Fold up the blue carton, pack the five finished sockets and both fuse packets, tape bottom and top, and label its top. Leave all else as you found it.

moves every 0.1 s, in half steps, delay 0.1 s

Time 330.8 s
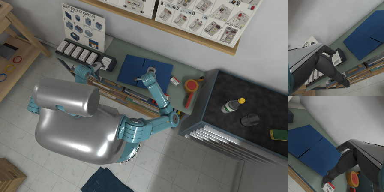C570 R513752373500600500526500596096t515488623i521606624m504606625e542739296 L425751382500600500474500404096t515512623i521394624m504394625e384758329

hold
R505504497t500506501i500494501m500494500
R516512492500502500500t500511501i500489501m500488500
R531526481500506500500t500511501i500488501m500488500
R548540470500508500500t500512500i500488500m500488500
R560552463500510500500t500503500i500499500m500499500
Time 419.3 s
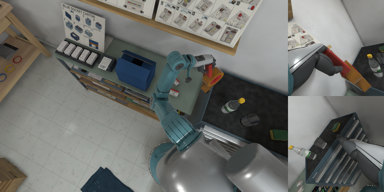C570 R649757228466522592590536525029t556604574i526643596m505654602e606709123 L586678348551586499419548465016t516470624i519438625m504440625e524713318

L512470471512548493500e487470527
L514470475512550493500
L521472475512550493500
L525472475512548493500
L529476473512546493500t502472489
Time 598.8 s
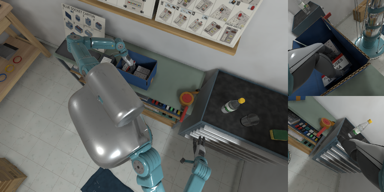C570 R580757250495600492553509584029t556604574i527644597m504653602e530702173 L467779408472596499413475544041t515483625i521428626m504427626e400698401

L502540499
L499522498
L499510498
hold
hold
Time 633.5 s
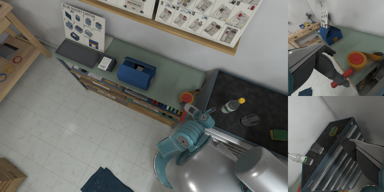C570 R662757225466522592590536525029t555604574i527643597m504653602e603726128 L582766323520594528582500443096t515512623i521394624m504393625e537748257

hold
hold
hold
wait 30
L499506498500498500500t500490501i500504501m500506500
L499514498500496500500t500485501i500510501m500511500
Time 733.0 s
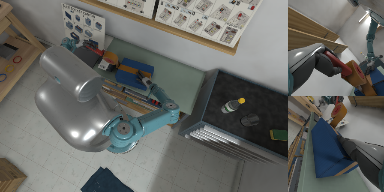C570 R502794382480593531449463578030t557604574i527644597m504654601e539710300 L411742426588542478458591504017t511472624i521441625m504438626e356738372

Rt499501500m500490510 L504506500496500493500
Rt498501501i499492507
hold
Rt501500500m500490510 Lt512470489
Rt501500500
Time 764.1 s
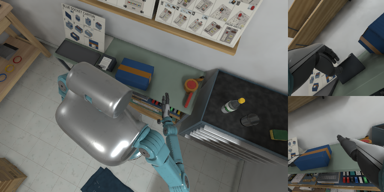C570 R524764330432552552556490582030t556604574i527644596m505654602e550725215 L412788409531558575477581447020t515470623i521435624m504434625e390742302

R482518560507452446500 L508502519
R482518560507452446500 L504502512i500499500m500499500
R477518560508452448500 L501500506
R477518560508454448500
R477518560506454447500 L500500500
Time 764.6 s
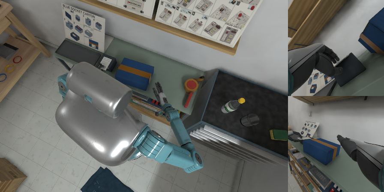C570 R520770344447579530506468594030t556604574i527644596m505654602e567724241 L414789413532557576477582447025t515473624i521433626m504433625e391744306

R477518558506452447500
R477516555508454451500
R480516552508458455500e493498585
R484512538506468465500e491500564
R490508524503480476500
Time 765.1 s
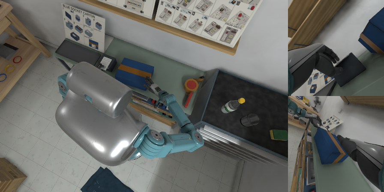C570 R515776359477595520454471584030t556604574i527644596m505654602e569724266 L414789413532558575477582447025t515473624i521433625m504433625e391744306

R497504511502490487500
hold
hold
hold
Lt500496500i500505500m500505500
hold
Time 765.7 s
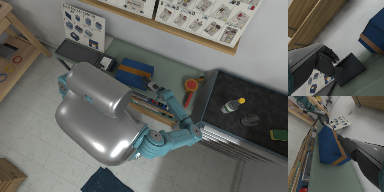C570 R514777362486597520443476578030t556604574i527644596m505654602e568723272 L414789413532557575477582447025t515473624i521433625m504433625e391744306

Li500506500m500505500
Lt500497501i500506500m500505500
Li500506500m500505500
Lt500497500i500501499m500505500
Lt500494500m500499500
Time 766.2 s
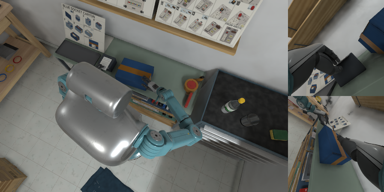C570 R514777362486597520443476578030t556604574i527644596m505654602e568723272 L414788413532557576477582447013t515469625i521440626m504440625e391744306

Lt500494500m500499500
Lt500495500
Lt500494500i500499501
Lt500495500
Lt500498499i500501500m500502499
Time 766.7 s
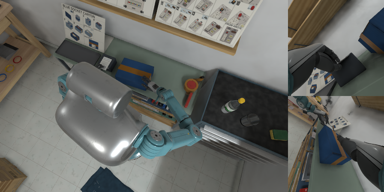C570 R514777362486597520443476578030t556604574i527644596m505654602e568723272 L414788413532557576477582447007t516461625i521440625m504439626e391744306

Lt500495497i500504498m500503498
hold
Lt500494498i500504499m500505499
Lt500496499
R498500501
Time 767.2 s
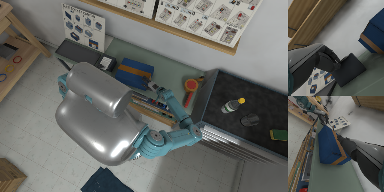C570 R514777362486597520443476578030t556604574i527644596m505654602e568723272 L414788413532557576477582447003t515458623i521440625m504440625e391744306

Lt500496499i499504499
L499500498t501494498i499505498m500505498
L498496496t501493498
L497484490t501493498i500506498m500506498
L494470485t501493498i500506498
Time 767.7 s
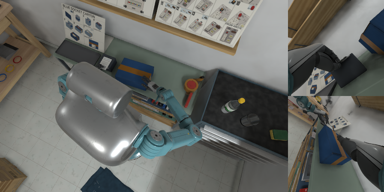C570 R514777362486597520443476578030t556604574i527644596m505654602e568723272 L414788413532557576477582448000t515456623i521442625m504441625e391743305

L489450474t501493497i500507498
L488430470t501492497m501504498
L493418470500504500500t501491496i500507498
L505410470500512500500t501490496
L521412475501524497500i499507497
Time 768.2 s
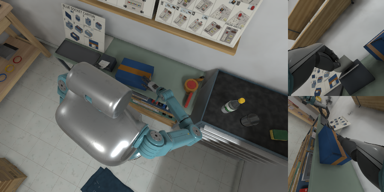C570 R514777362486597520443476578030t556604574i527644596m505654602e568723272 L412774407532558575477581447000t516455623i521443624m505444624e384736295

L542420482503538496500
L559436487503548496500
L570448490503554496500
L575458492502556495500
L576466493500556496500
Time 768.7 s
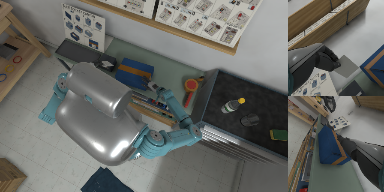C570 R514777362486597520443476578030t556604574i527644596m505654602e568723272 L424755402557556560462583458000t516455623i520444624m505444624e364725302

L574476494500556496500
L576482493503556496500
L576490493503556496500e493500619
L576496493501558497500e511506623
L577506495501558497500e528510624
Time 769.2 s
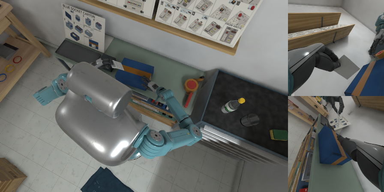C570 R514777362486597520443476578030t556604574i527644596m505654602e568723272 L445748398581553526450585482000t516455623i520444624m505444624e354722330

L579514494501556497500
L575520496501554497500
L571528496501552497500
L559528496502542499500
L546524496502530499500
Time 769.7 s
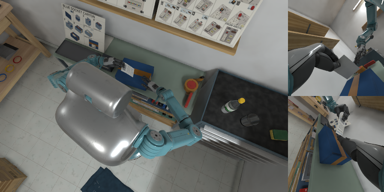C570 R514777362486597520443476578030t556604574i527644596m505654602e568723272 L465753395585551484450586508000t516455623i520444624m505444624e368727360

L526516498500518500500
hold
L502502499
hold
hold
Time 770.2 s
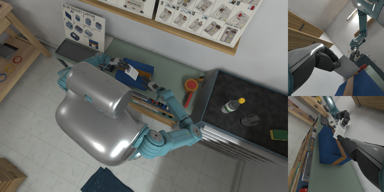C570 R514777362486597520443476578030t556604574i527644596m505654602e568723272 L471756394582550471452586516000t516455623i520444624m505444624e377730366

R499504503 L507508501
R498510505 L512520501
R495514507 L509532500
R492516506 L504540500500498500500
R488516507 L495542503
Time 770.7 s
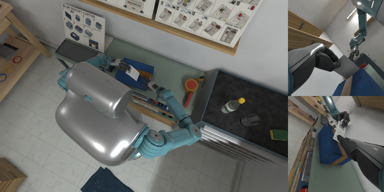C570 R514778363486597520443476578030t556604574i527644596m505654602e567724273 L472760394582550472452586516000t516455623i520444624m505444624e380731366

R485516506 L488542507
R477518508 L483540507
R469520510 L484538504
R458526515 L486534503
R452532517 L488530504
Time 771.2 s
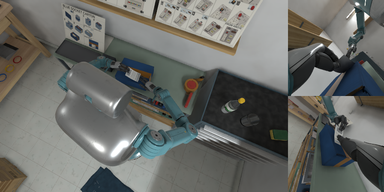C570 R509783365486597520443476578030t556604574i527644596m505654602e563727275 L470771395582550472452587516000t516455623i520444624m505444624e385734366

R462534514 L493522504
R476534506 L496512502
R490528503
R496522500
Lt500491497i500507498m500505498
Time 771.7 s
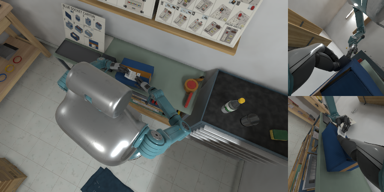C570 R501791368485597520443475578031t556604574i527644596m504655600e556732279 L468775396582550472452586516000t516455623i520444624m505444625e387735366

R499510498i500499502
Rm500497504
Ri501498503m500496504
Ri501497503m501495506 Lt500489496
Ri501496504m501495506 Lt500495498i500504499m500503499
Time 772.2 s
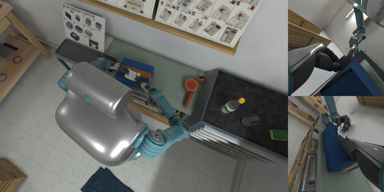C570 R500792368484596522443473578032t556604574i526645595m504656599e555733279 L468775396582550472452586516000t515455623i521444625m505444625e387735366

Rm501495506 Lt500501500i500501500m500501500
Ri501497503m501494507 L500498500i500499500m500499500
Lt500502500i500498500m500498500
Rm501494507 Lt500502500i500497500m500497500
R503510496494498497500m501493507 Lt500503500i500497500m500497500
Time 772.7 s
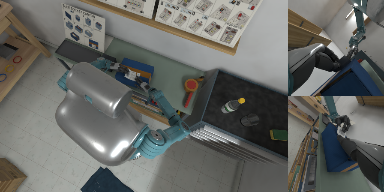C570 R500792368484596522444473578031t556604574i527644596m504655600e555733279 L468775396582550472452586516000t515457623i521443625m505443625e387735366

Lt500514500i500491500m500491500
R503510496m501493507 Lt500522500i500486500m500487500
Lt500523500i500489501m500490501
Lt500518499i500496500m500496500
Ri500498503m501493508 L496504502t500517500
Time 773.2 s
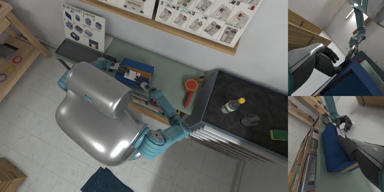C570 R500791368484596522443473578030t556604574i527644596m504655600e556733279 L468774396582550472453587516026t515471623i521429625m505430625e387735366

Lt500516501i500501500
Ri500497503 Lt499516501
Ri500498503m501492509 L493508504t499517501
Ri500497503m501491510 L495508503t499516502
L493506504t499516502
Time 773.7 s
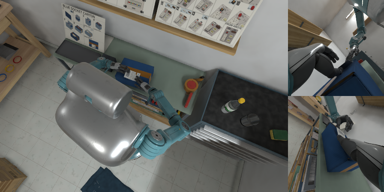C570 R500791368484596522443473578030t556604574i527644596m504655600e556733279 L469773396582550472453587516030t516475622i521430625m505430625e387735366

Lt498516502
L495506503
Rm501491509 L496504500
L496504502
Ri500498502m501491509 L495504503t498514501
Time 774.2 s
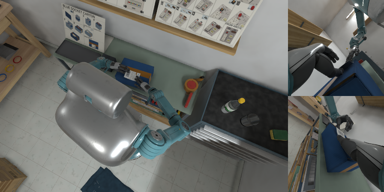C570 R500791368484596522443473578030t556604574i527643597m504654601e556733279 L468773396582550472453587516033t516478624i521430625m505430625e386735366

L493504504
Rm501491509 L485502506502500504500
L472500511502500508500t498511501
L452498517505500513500
L433496522506500520500t499508501
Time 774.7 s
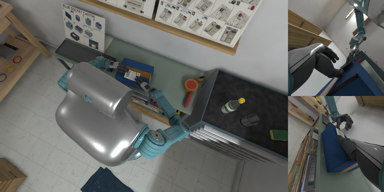C570 R500791368484596522443473578029t556604574i527643597m504654601e556733279 L466772397581552472451586516037t515482625i521430625m505430625e384733367

Ri500499502m501491510 L415496527508500528500t499505500
L402494532511500533500t500503500
L406506532511500533500t500501500
Ri500499501m501490510 L424528527509500529500t501495500
L452554517509500525500t501492499
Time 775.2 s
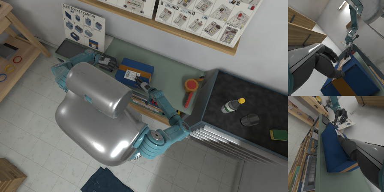C570 R500791368484596522443472578030t556604574i527643597m504654602e556733279 L444772404567571478432570522042t514486625i521430625m505430625e369721370

L481574508507502521500t501492499
Rm501491509 L504570500506502515500
L514546497
Rm501490509 L513520495502500504500
Ri500499500 Lt500499500
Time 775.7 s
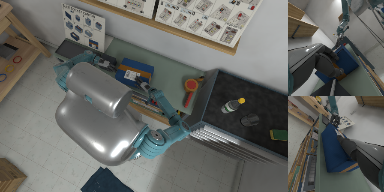C570 R500791368484596522443472578030t556604574i527643597m504654602e556733279 L439787406555582481423558526033t515478624i521430625m505430625e373723371

hold
Rm501490510 Lm499498501
Rm501489511
R502512495
R495512498i501500501
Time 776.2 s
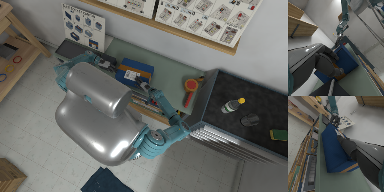C570 R500791368484596522443473578029t556604574i527643596m504653601e556733279 L439787405554582481422557526032t515477624i521430625m504430625e373723371

R487512500 Lm500498501
R475512504i500499502m502489511
R464512508i499500500
R456512512m504490510 L503504501m500497501
R456512512m505490510 Lm500497501
